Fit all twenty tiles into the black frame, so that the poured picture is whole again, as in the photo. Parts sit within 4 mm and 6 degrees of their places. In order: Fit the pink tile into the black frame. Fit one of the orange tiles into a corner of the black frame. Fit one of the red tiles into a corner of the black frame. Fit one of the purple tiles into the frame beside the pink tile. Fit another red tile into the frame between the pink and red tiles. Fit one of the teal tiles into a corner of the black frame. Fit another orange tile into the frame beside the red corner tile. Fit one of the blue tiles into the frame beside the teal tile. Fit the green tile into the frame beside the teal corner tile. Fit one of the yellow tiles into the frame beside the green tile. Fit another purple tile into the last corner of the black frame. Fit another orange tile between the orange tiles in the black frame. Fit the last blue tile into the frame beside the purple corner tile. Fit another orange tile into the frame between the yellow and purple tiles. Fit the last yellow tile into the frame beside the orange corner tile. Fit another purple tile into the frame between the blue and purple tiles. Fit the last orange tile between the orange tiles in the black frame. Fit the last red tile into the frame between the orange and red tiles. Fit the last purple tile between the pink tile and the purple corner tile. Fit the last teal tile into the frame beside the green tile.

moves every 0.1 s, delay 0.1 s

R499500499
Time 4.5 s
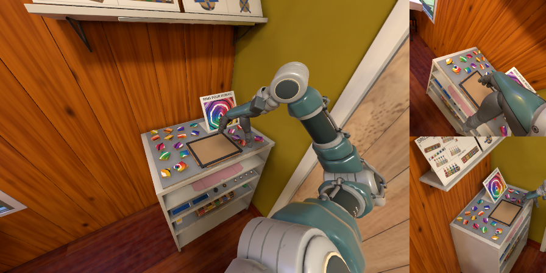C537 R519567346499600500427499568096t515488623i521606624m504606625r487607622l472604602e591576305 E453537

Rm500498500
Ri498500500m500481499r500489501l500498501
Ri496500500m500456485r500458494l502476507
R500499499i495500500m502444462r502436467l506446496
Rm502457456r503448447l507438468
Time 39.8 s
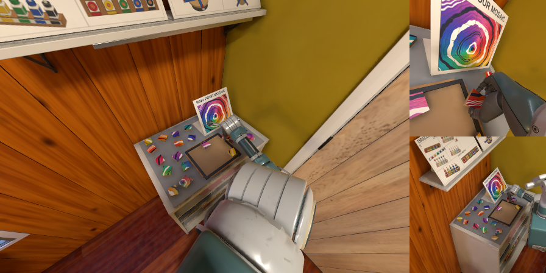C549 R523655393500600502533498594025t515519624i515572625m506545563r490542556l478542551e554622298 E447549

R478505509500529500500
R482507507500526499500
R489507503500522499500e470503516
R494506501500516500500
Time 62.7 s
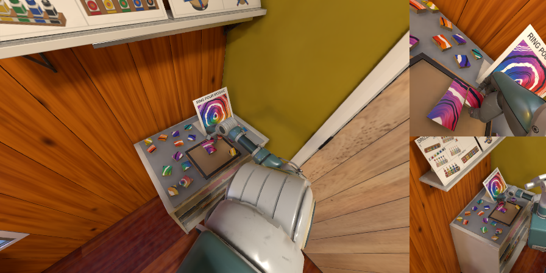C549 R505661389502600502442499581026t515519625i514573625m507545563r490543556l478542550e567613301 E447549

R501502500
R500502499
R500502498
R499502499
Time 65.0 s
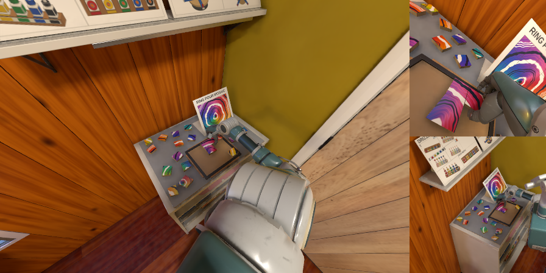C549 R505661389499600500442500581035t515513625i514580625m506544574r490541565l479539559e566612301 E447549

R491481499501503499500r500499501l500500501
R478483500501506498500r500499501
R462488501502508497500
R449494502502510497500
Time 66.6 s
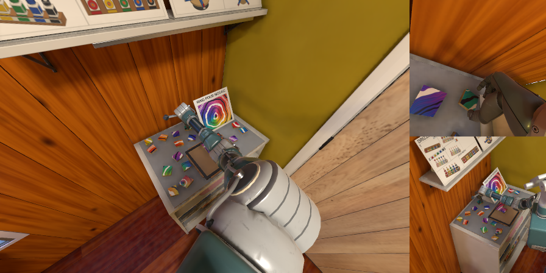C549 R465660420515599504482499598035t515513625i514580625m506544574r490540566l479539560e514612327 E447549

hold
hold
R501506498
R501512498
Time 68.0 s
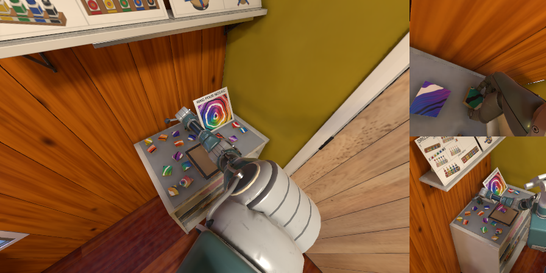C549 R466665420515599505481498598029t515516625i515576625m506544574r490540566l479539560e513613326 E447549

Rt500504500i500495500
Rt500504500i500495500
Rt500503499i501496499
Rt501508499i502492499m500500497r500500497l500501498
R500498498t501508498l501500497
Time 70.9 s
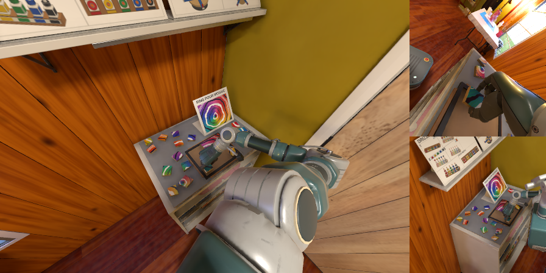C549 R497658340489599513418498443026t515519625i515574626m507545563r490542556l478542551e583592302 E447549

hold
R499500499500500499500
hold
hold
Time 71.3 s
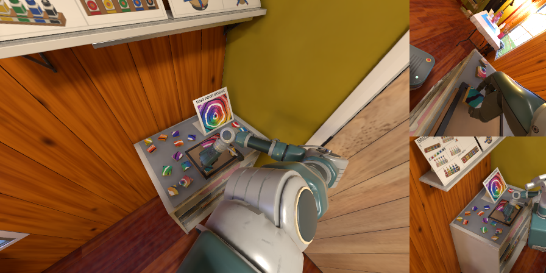C549 R497659341489599512418498443026t515519625i515574626m507545563r490542556l478542551e583592303 E447549

hold
hold
hold
R499500500
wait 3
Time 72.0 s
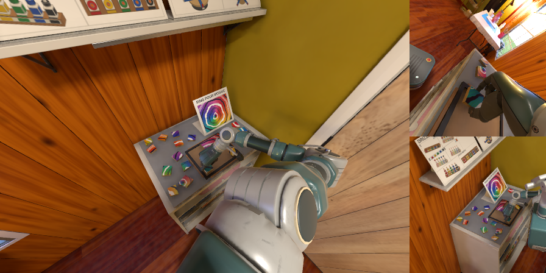C549 R497659341489599512418498443026t515519625i515574626m507545563r490542556l478542551e583592303 E447549

hold
R500500499500500501500t502509498r500501500
R500502498
R500504498
R500505499
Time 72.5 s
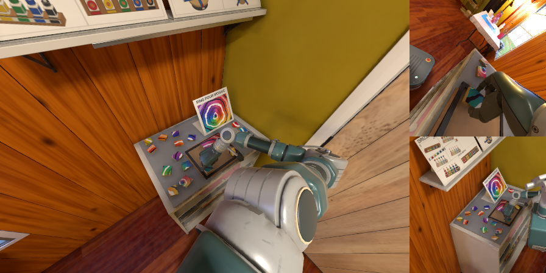C549 R497660341488599512418497443026t516519624i515574626m507545563r490543556l478542551e582593303 E447549

R500505499
R500505499
R499505499
R499505499
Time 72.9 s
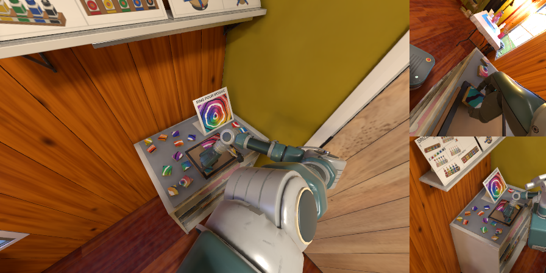C549 R497662341489599512418498443026t516519624i515574626m507545563r490543556l478542551e582594303 E447549

R499504497
R499502496
R499500496
Rt500508499
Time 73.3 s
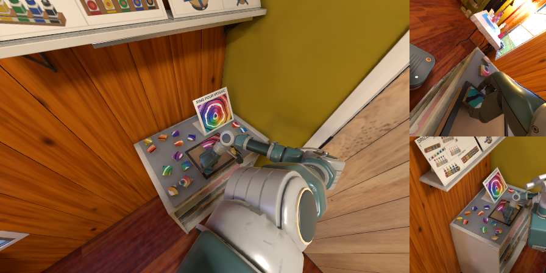C549 R497663340488599512418498443026t516519624i515574626m507545563r490543556l478542551e582594302 E447549

hold
R500500499499501500500
hold
R500499499500500500500
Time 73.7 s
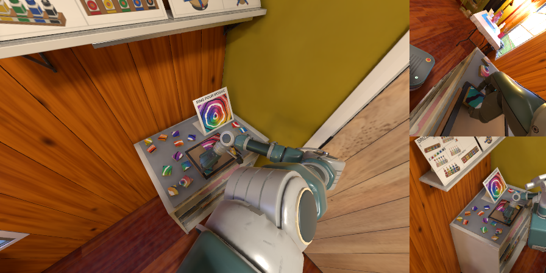C549 R497663340489599511418497444026t515519624i515574626m507545563r490543556l478542551e582594302 E447549

Rt500507499i500493499
Rt500502500i500498500
Rt500499500i500501500
Rt500499500
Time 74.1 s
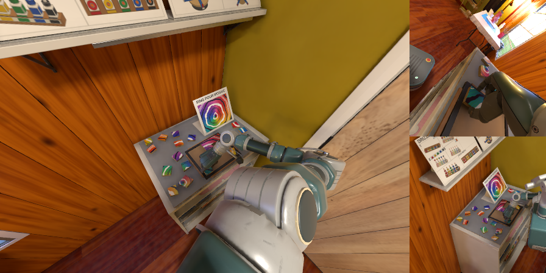C549 R497663340488599512418497443027t515518624i515575626m507545563r490543556l478542551e582594302 E447549

Rt500498500i500502500
Rt500498500i500502500
Rt500496500i500504500
Rt500498500m500499503r500499502l500499502
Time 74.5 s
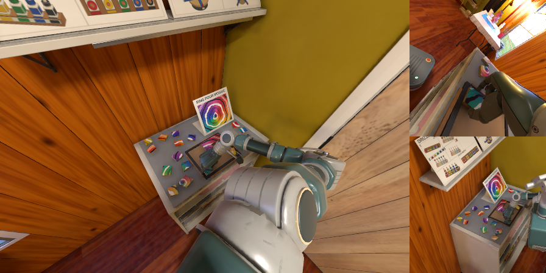C549 R497663340488599512418497443031t515515624i515577626m507545563r490543556l478542551e582594302 E447549

Rm500499507r500499504l500499503
Rm500498508l501497504
Rm500499507r500499506l501498505
Rm500500505r500500504l500500504
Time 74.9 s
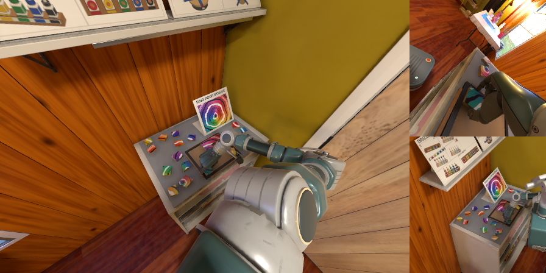C549 R497663340489599512418497443032t515514624i515579626m507543571r490541561l479539555e582594302 E447549

R499499499r499500503l500500503
R499493499r500500502l500500502
R499487499500501500500r500500502
R494482501500505500500l500500502
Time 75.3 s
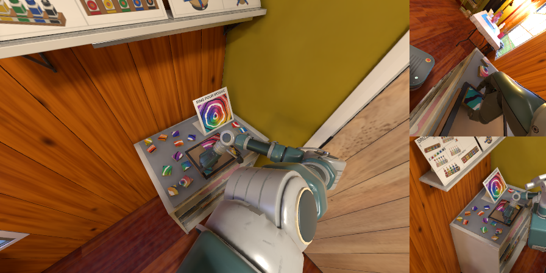C549 R497660340488599512418497443032t515514624i515579626m507543574r490541564l479539558e583593302 E447549

R486481505499510499500r500499501
R471485511498516499500r500499501
R457491517498520499500
R447496521498522499500
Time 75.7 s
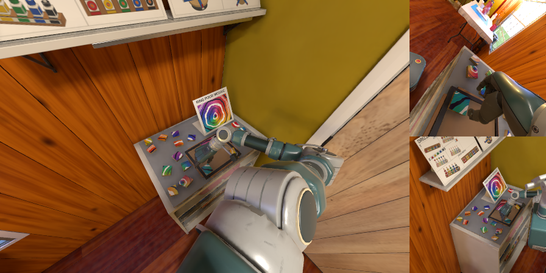C549 R486655344492599511408497462032t515514624i515579626m507543574r490540566l478539560e579594308 E447549

R442499523497522499500
R440500523497523499500
R440500524498523500500
R441499523498523500500e447534511
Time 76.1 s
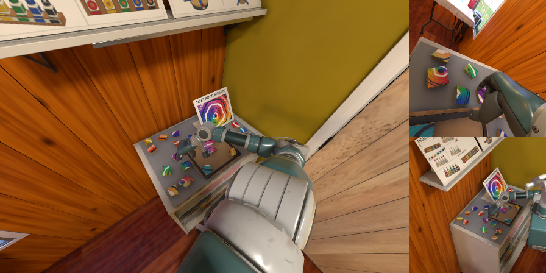C549 R463655354497600509400498493032t515514624i515579626m507543574r490540566l478539560e562601319 E447549

R441499522498523501500e442536505
R440499522498523501500
R441500523498523501500
R441500523498523501500
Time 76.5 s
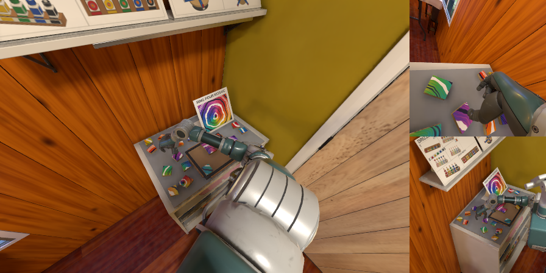C549 R440655364499600505403498525032t515514624i515579626m507543574r490540566l478539560e537614322 E447549

R443501522499523501500
R449504519499522501500
R458508515499520501500
R472512509499516501500
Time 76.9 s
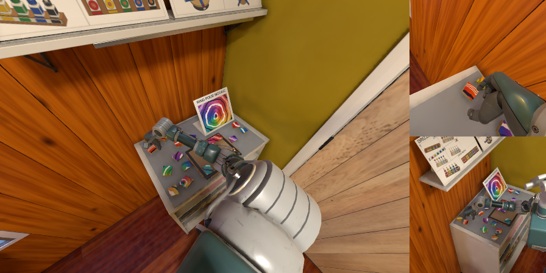C549 R419657372499600502416498554032t515514624i515579626m507543574r490540566l478539560e513618320 E447549

R485512504500511501500
R495509500500506500500
hold
hold
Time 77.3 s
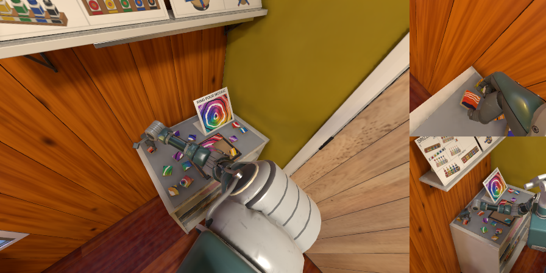C549 R415660374499600501422498562032t515514624i515579626m507543574r490540566l478539560e507619318 E447549

hold
hold
R500506499
R500512499
R500513498
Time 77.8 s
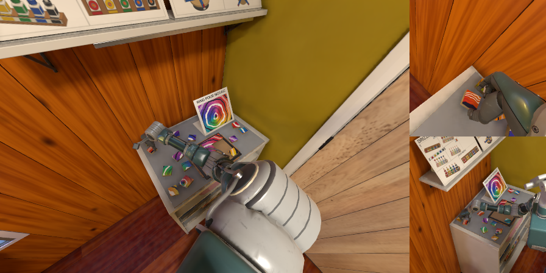C549 R415663374499600501422498562032t515514624i515579626m507543574r490540566l478539560e507620318 E447549

R500509498
hold
R501501499
hold
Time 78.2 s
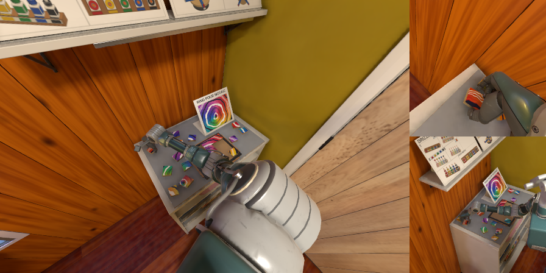C549 R415665374499600501422498562032t515514624i515579626m507543574r490540566l478539560e507620317 E447549

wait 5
Rt500505500i500495500
hold
Rt500505500i500494500
Rt500504500i500494500
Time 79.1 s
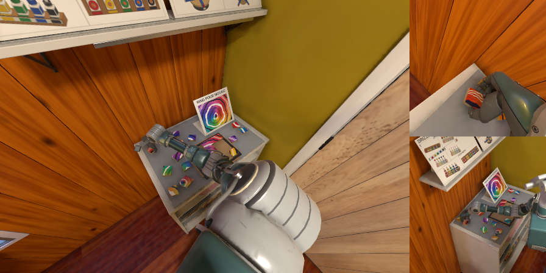C549 R415665374499600501422498562026t515519624i515575626m507543574r490540566l478539560e507620317 E447549

Rt500504500i500494500
Rt500502499i500496499
Rt500507499i501492498m500500498r500500498l501500498
Rt500509499i501491498m500500497r500500497
R501495498t500510499m500500497l501500497
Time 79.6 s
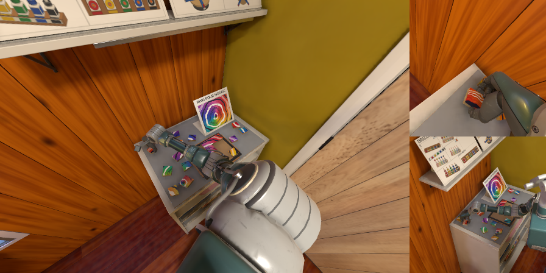C549 R415665374499600501422498562024t515519624i515572625m507544572r490540564l479539558e507620317 E447549

R501489498m500500497r500500497l501500497
R503482498500504500500m500500497r500500497
R508477499500510500500m500500497l500500498
R521478501500517500500m500500497r500500497l500500498
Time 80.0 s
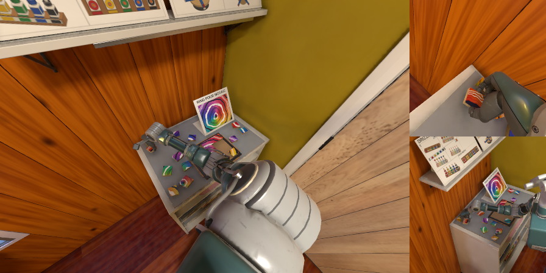C549 R417659373499600501426498567024t515519624i515572625m507544569r490540561l479539555e508620317 E447549

R538483503500524500500
R553490504500528500500t501509499m500500497r500501497l500501498
R562495506500529500500
R566499506500530499500m500500497l500501498
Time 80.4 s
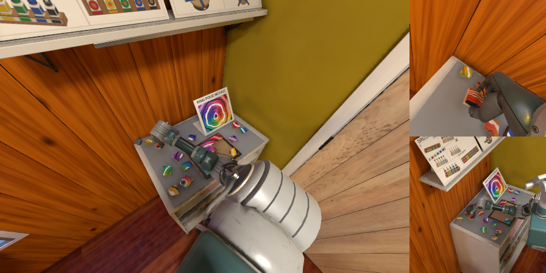C549 R433654375499600502450498587024t515519625i515572625m507544566r491541558l479540553e515623314 E447549

R566501506500530499500t501509498m500501498r499501498l500501498
R566501506500530499500
R566500506500530499500
R567500506500530499500m500501499r500502499l500501499
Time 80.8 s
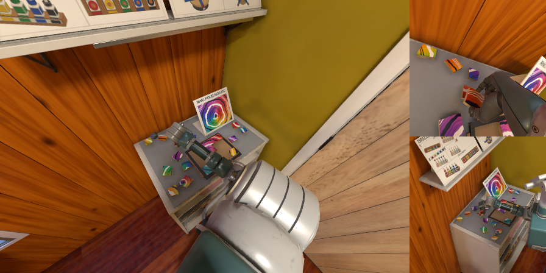C549 R463654379499600502496498600024t515519624i515572625m507545563r490542556l478541551e530627306 E447549

R567500506500530499500
R566500506500531499500
R566500506500531499500
R566501506500530500500e513500492
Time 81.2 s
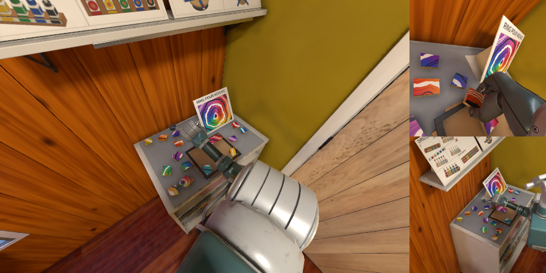C549 R490654382500600502538498593025t515519624i515572625m507545563r490543555l478542550e537629300 E447549

R567501506500530499500e513499495
R563502505500529499500e508499497
R554504504500527499500e502499499
R540508503499523499500e498500501
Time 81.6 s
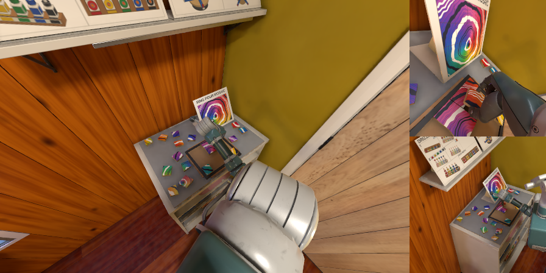C549 R512655385501600502568498573025t515519624i515572625m507545563r490543555l478542550e540628298 E447549

R526510502500519499500e494501503
R513510500500512500500
R505505499500506500500
hold
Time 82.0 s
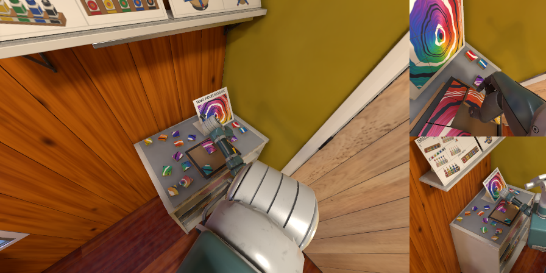C549 R522659385501600501583498555025t515519624i515572625m507545563r490543555l478542550e539629298 E447549

hold
hold
R501500499
R502502498500499500500
R501504498
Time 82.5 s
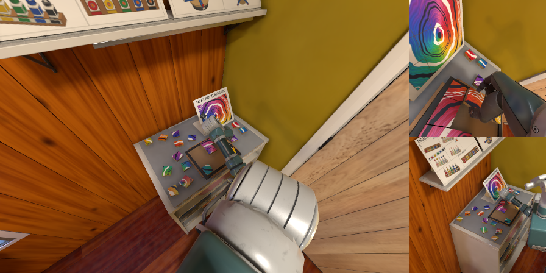C549 R522659386501600501583498555025t515519624i515572625m507545563r490543555l478542550e539629297 E447549

R500504498
R500505499
R500505499
R500505498
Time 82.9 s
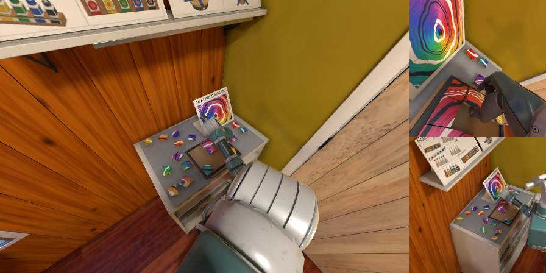C549 R522662385501600501583498555025t515519624i515572625m507545563r490543555l478542550e539629297 E447549

R500504499
R501503501
R501501503
hold
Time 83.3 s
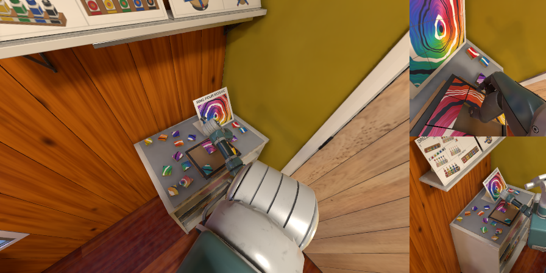C549 R523663386501600501583498556025t515519624i515572625m507545563r490543555l478542550e538629297 E447549

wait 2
Rt500504499i500496499
Rt499500500i500499500
Rt500499500i500501500
Rt500498500i500502500
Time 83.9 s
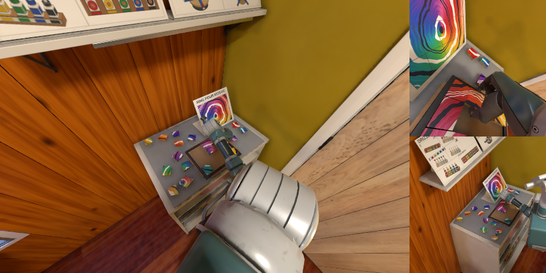C549 R523663387501600501583498556027t515518624i515573625m507545563r490543555l478542550e538629297 E447549

Rt500498500i500502500
Rt500497500i500503500
Rt500494500i500507500m500499504r500498504l500498503
Rt500496500m500498507l500499503
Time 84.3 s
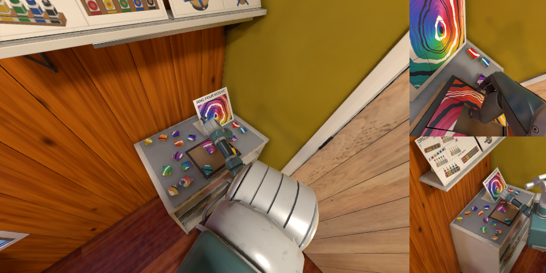C549 R523663387501600501583498556032t515515624i514577625m507545563r490543556l478542551e538629297 E447549

Rm500499508r500498507l501498506
Rm500499507r500500504l501499503
Rm500500505r500500503
Rr500500502l500500502
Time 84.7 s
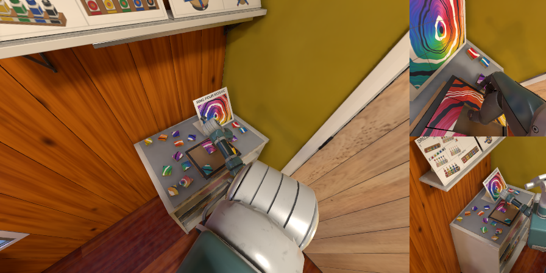C549 R523663386501600501583498556035t515512624i514581625m507543572r490541562l479540556e538629297 E447549

Rr500500502
Rr500500502
R500496499r500500502l500500502
R500490499
R502484500r500499501
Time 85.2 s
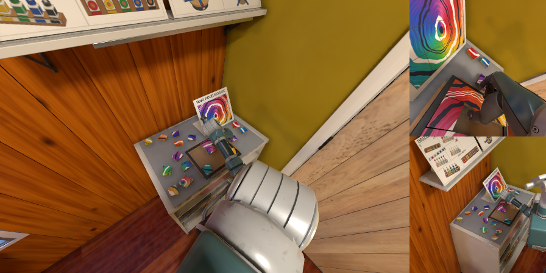C549 R523662387501600501583498556036t515512624i514581625m507544574r490541565l478540558e538629298 E447549

R507481503500501500500r500499501
R516482510500502500500l501499501
R527487519500503500500
R537493526500503500500e513486518
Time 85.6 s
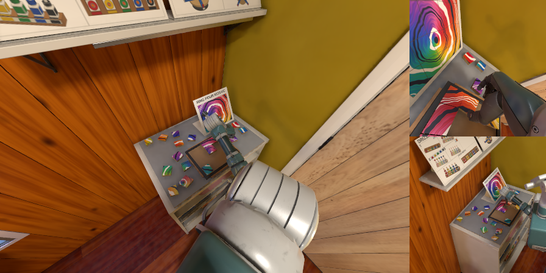C549 R527655390501600501584498554036t515512624i514581625m507544574r490540566l479539560e540627302 E447549

R543496529500503500500
R545498530501503500500
R545500531501503500500
R541503529501503499500
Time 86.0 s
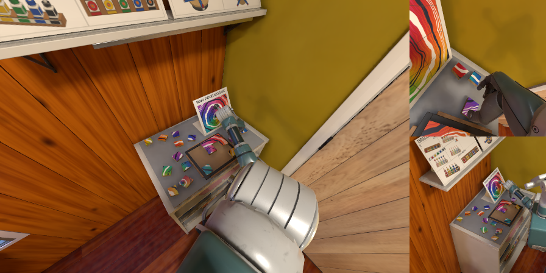C549 R544655402501600501586499550036t515512624i514581625m507544574r490540566l479539560e544620310 E447549

R536506525
R526509517501502500500
R516511510501502500500
R507509503
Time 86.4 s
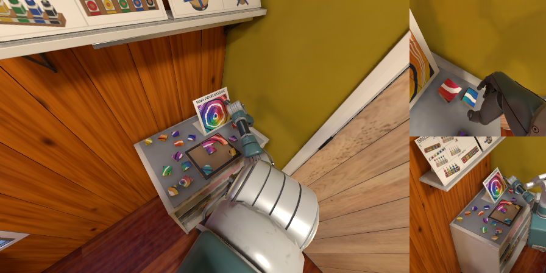C549 R557658412501600501588499547036t515512624i514581625m507544574r490540566l479539560e545616315 E447549

R502505500
hold
hold
hold
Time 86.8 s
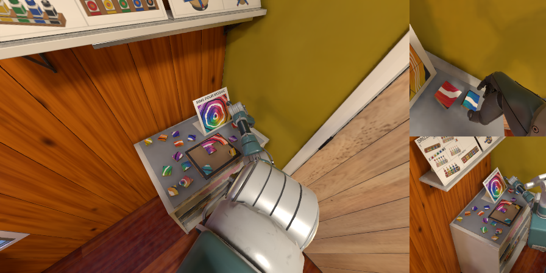C549 R559660413501600501588498547036t515512624i514581625m507544574r490540566l479539560e545616316 E447549

R501505498500500500500
R502512498
R501513498
R500509499
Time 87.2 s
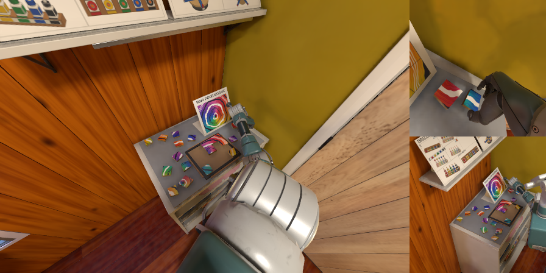C549 R559664413501600501588498547036t515512624i514581625m507544574r490540566l479539560e544616316 E447549

R500504498500500500500
R500501498
hold
hold
Rt500505500i500495500
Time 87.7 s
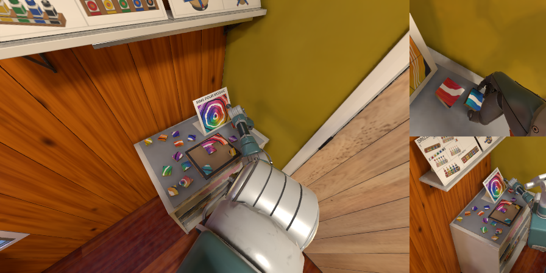C549 R559665413501600501588498547036t515512624i514581625m507544574r490540566l479539560e544616316 E447549

hold
Rt500505500i500495500
Rt500504500i500495500
Rt500499500i500498500
Rt500503500i501496500r500500499l500500499
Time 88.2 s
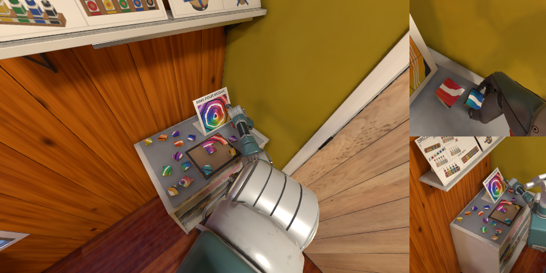C549 R559665413501600501588498547029t515516624i514576625m507544574r490540566l479539560e544616316 E447549

Rt501508499i502492499m500500497r500500497l500500497
Rt501509499i501492499l501500497
R500495498t501510499i501491499m500500497r500500497
R499489498m500500497r500500497l501501497
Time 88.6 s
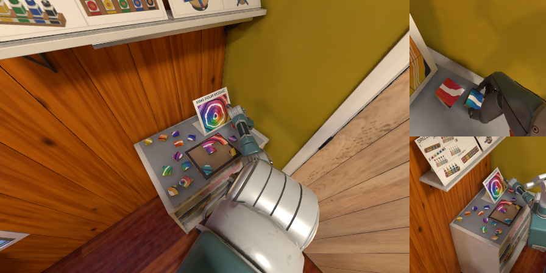C549 R559665413501600501588498547027t515517624i515575625m507544571r490540564l479539557e544616316 E447549

R498484498500496500500m500500497r500500497e508497500
R498483497500489500500m500500497r500500497
R495483493500481500500m500500497r500500497l500500498
R489483487500475500500
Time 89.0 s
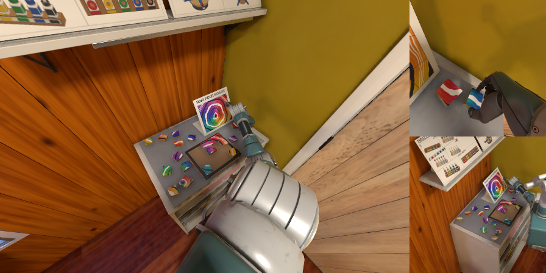C549 R558658412501600501581498559027t515517624i515575626m507544567r491540560l479540554e549616312 E447549

R482486481500470500500m500500497r500501497l500500498
R477491477500468500500
R475495475500467500500e526500470
R475498475500467501500m500501498r499501499l500501499
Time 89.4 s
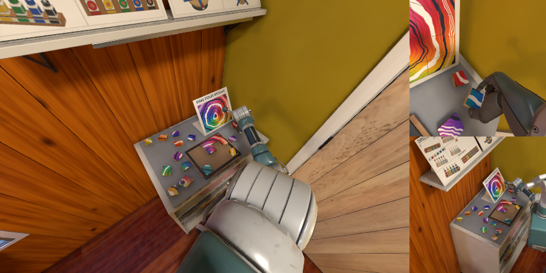C549 R549654404502600502548498588027t515517624i515575626m507544564r491541557l479540552e559618300 E447549

R475500475500467501500
R474500475500467501500
R473500475500466501500r500501499l500501499
R474500475500467501500
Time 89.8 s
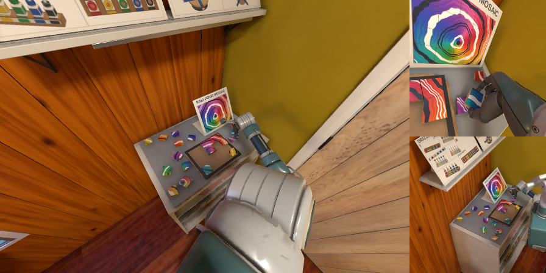C549 R538654394500600502502498600028t515517624i515575626m507545563r490541557l478541552e569615291 E447549

R474500475500467501500
R474500475500467500500
R474500475499467500500
R473500475499467501500
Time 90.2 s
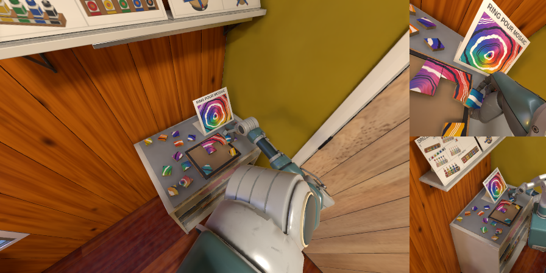C549 R528654384500600502456498590028t515517624i515575626m507545563r490542556l478541551e577608288 E447549

R473500476499466501500
R474500476500466501500
R474500476500467501500
R473500475500467500500
